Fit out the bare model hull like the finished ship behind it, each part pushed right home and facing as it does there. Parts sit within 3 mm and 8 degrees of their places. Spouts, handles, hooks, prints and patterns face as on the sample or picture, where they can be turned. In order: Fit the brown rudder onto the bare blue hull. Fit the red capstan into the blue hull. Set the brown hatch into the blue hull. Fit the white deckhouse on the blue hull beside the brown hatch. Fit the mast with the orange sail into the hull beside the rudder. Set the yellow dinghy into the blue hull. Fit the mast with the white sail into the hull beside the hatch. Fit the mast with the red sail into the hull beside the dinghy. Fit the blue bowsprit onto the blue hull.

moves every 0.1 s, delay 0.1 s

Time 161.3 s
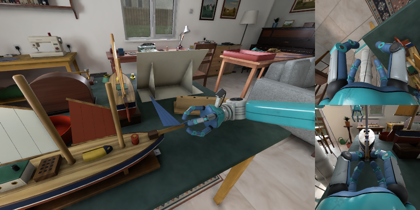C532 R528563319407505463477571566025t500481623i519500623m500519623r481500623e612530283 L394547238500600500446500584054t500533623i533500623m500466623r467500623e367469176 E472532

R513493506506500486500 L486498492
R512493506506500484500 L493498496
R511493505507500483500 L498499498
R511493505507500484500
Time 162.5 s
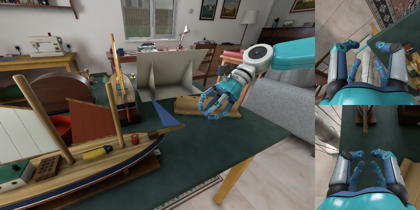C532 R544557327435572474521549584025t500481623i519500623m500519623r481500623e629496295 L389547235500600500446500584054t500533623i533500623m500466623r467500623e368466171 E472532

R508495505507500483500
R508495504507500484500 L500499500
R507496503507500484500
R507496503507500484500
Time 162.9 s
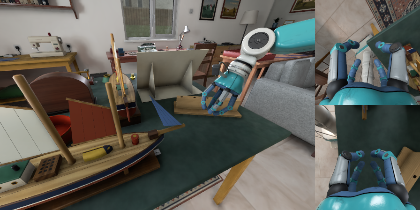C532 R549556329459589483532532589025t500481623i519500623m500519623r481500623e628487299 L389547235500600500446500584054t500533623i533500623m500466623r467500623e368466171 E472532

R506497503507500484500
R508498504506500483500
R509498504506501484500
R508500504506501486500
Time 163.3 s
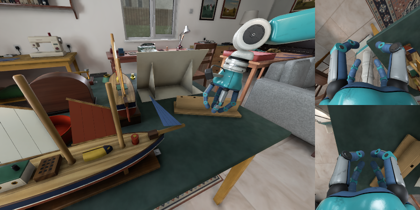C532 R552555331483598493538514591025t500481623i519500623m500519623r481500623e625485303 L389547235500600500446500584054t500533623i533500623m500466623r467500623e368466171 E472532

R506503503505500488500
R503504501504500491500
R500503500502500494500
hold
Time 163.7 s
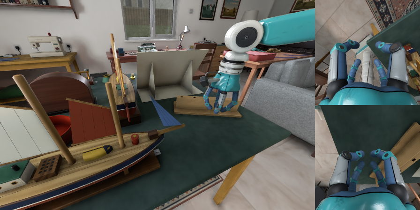C532 R555557333499600500540501592025t500481623i519500623m500519623r481500623e621487306 L389547235500600500446500584054t500533623i533500623m500466623r467500623e368466171 E472532

hold
R501499499
hold
E502501
E518506
E548516
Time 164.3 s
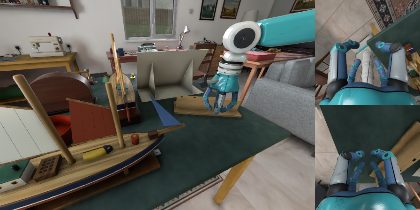C532 R555557333500600500540500592025t500481623i519500623m500519623r481500623e621487307 L389547235500600500446500584054t500533623i533500623m500466623r467500623e368466171 E472532

E581528
E605536
E612539
E600534
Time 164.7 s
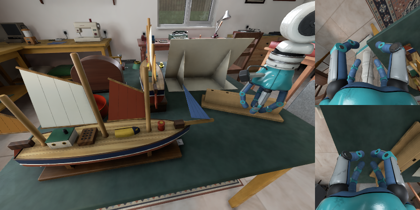C538 R583555314500600500564500577025t500481623i519500623m500519623r481500623e639485271 L396545268500600500472500596054t500533623i533500623m500466623r467500623e358463212 E489538

E570524
hold
hold
hold
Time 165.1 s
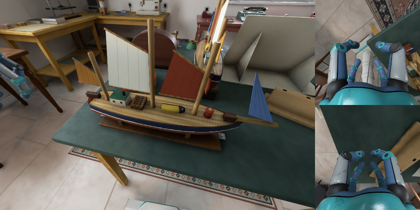C544 R609552282500600500587500550025t500481623i519500623m500519623r481500623e646482222 L417542304500600500507500600054t500533623i533500623m500466623r467500623e362461265 E509545

hold
hold
hold
hold
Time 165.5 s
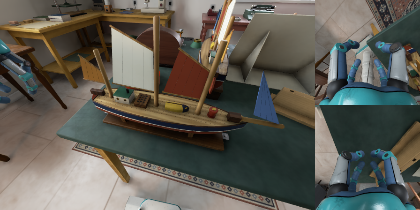C545 R610552280500600500588500548025t500481623i519500623m500519623r481500623e646482219 L419542305500600500509500600054t500533623i533500623m500466623r467500623e363460267 E510545

hold
hold
hold
hold
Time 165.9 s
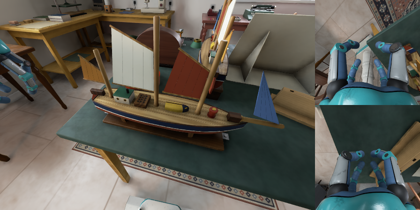C545 R610552280500600500588500548025t500481623i519500623m500519623r481500623e646482219 L419542305500600500509500600054t500533623i533500623m500466623r467500623e363460267 E510545

done
